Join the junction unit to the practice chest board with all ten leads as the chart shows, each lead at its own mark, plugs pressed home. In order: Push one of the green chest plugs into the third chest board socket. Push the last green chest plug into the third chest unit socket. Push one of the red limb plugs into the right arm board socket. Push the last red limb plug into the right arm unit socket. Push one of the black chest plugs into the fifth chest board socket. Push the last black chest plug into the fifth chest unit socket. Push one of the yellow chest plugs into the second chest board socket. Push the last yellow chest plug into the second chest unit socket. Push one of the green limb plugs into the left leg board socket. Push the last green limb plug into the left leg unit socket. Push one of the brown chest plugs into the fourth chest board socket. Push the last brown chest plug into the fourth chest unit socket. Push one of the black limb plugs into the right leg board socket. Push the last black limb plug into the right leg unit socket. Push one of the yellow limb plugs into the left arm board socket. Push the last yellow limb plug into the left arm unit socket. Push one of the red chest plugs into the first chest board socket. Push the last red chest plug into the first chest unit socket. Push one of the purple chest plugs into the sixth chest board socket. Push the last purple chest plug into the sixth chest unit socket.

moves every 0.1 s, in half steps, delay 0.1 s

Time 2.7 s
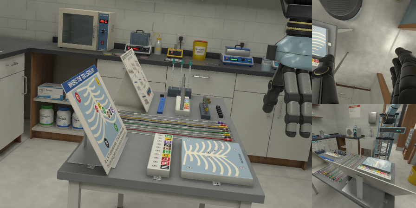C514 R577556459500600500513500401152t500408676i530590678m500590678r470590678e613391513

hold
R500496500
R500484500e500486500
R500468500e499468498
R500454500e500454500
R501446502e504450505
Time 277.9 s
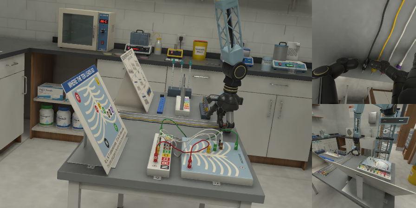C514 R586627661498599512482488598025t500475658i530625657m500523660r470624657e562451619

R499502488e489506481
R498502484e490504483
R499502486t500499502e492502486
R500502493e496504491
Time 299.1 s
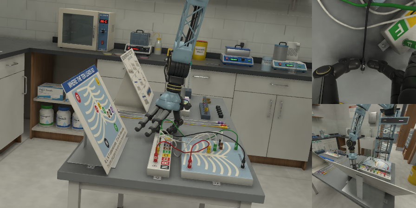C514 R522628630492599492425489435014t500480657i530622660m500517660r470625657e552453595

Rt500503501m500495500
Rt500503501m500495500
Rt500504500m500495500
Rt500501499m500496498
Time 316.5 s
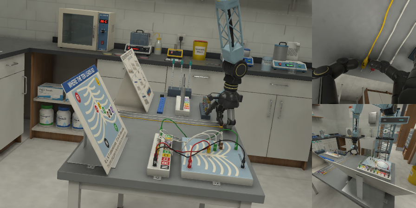C514 R588626669497599512474488596024t500475657i530624657m500522660r470625657e564452623

R500504493
R499502488
R499500488t500499501
hold
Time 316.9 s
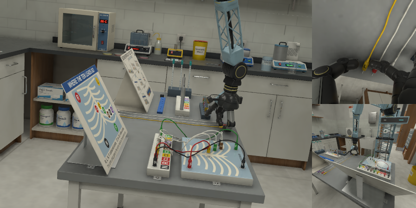C514 R588628668497599512474488596023t500476657i530624657m500522660r470625657e563453621

R500502500t500499502
R502502506
R503504510
Rt500499502
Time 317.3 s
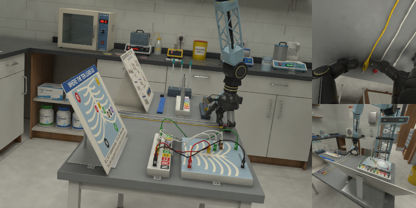C514 R588628667497599512474488596023t500476657i530624657m500522660r470625657e563453621

hold
R500504503t500498502
hold
hold
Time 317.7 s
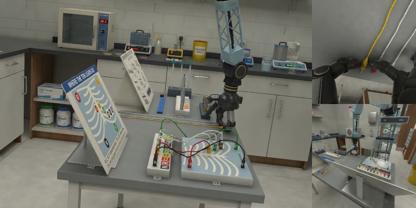C514 R588628668497599511474488596024t500475658i530624657m500522660r470625657e564453622

R501504504t500503501m500497501
R500504507t500505500m500495500
R500506510m500495500
R501504509m500495500
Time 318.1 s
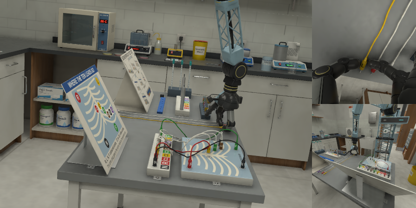C514 R588628669497599512474488596017t500478657i530624657m500519660r470625657e564453623

Rt500502501m500495500
Rt500502501m500495500
Rt500503501m500495500
Rt500503501m500495500
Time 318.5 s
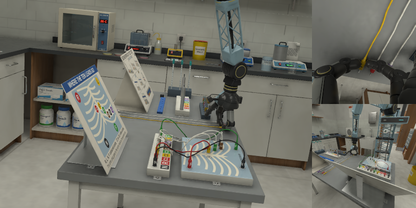C514 R588628670497599512474488596009t500481657i530624657m500514660r470625657e565453624

Rt500501499i500499501m500496497
Rt500501499i500497503m500496497r500497503
Rt500503499m500494497r500495504
Ri500496504m500496499
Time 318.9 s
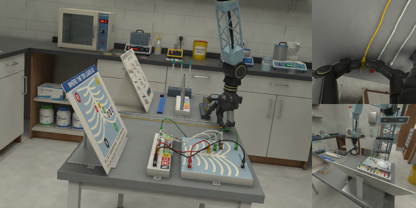C514 R588628670497599512474488596006t500482657i530623658m500512659r470623658e564453624

R500498500i500495504
R500492500r500498502
R500482500
R501472502t500503499i500499501m500495498r500497502
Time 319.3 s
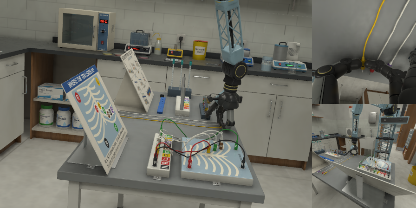C514 R588627670497599512474488596004t500483657i530618663m500511660r470619662e564452623

R501456502i500498501m500494497r500499501
R500446500t500504498i500498502m500493497r500499501e505448496
R500450500t500505498i500497502m500492497r500497502
R499462498t500506497m500492496r500500499
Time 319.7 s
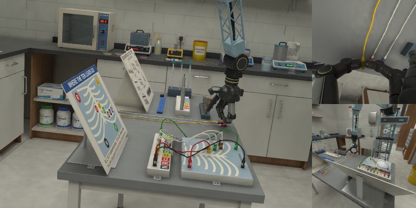C514 R588618670497599512474487596004t500483658i530616664m500510660r470618663e565444623

R500478500i500497502m500490495r500501499
Rt500507496m500489494r500497502
Ri500498502r500495504
Rt500508496i500498502m500488493r500494504
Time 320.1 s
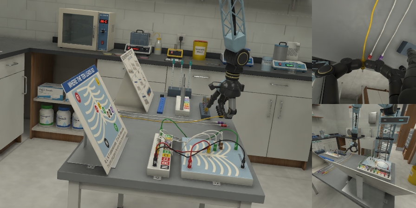C514 R588614670497599512474488596003t500483658i530613666m500510660r470615665e566439623

hold
Rt500509495i500499500m500487492r500497502
R500494500500498503500m500486492
R503482500498492504500t500510494i500499500m500485491r500498501
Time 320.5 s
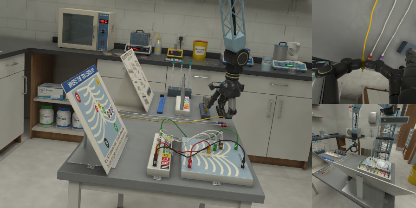C514 R588614670497599512474488596003t500484658i530611668m500510660r470610668e566439623

R506464501498484507500i500497502m500484490r500498501
R509444499497478510500e504464492
R512422499493468515500t500511494i500496502m500483490r500498501e514444499
R512398499490456520500t500511493i500497502m500482489r500497502
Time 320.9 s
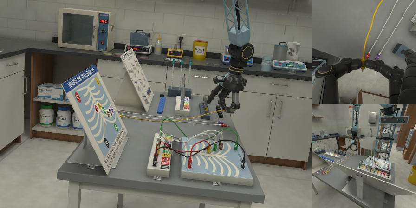C514 R589606670490599509464488592003t500484658i530608669m500510661r470608669e567434622

R515378504485446523500
R515362504482440526500t500512493i500498501m500481488r500497502
R513360501477438527500e574400537
R512366499473438524500t500513492i500497501m500480486r500498501
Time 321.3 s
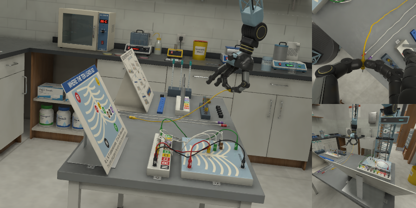C514 R590581670474596493434487574003t500484658i530605671m500510661r470605671e576416627

R505380494465442523500
R496404478454448526500t500514491i500498502m500478485r500497501
R483442456447460526500
R459502431454484519500i500497502m500477484r500498501
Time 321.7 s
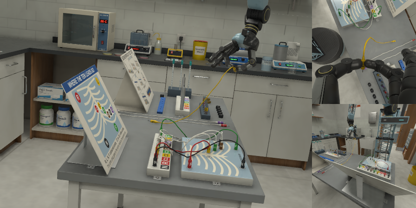C514 R590558665466585459412488547003t500484658i530603672m500510661r470602673e588403633

R435550411465504510500t500515490m500476483r500498501
R423574398473514507500
R422576396476516508500t500516490i500498501m500475482r500497502
R426578398477516509500
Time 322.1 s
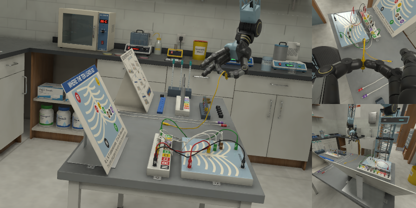C514 R577567647459571442414492550003t500484658i530600674m500510661r470600673e586414638

R426578398477514509500t500516489i500497501m500474481r500497502
R425578397478514511500
R424576397478516511500t500517489i500497501m500473480r500497501
R424576397479516513500e488588514
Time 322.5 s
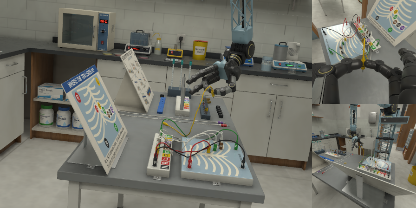C514 R562582627450558436419495559003t500484658i530597675m500510661r470597675e581429640

R426574398481514511500
R429572403484512509500
R435564411486512508500
R446554426490510507500
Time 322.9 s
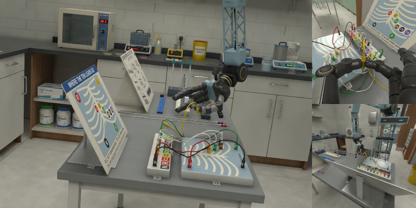C514 R548596607441547434425498566003t500484658i530596676m500510661r470595676e578447641

R459542443492508506500
R473528463495506504500
R483516477
R493506490
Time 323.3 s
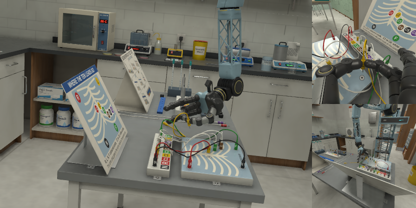C514 R540604597437541434428499569003t500484658i530596676m500510661r470595676e575459639

R498502497
hold
hold
R501516502
R501532504
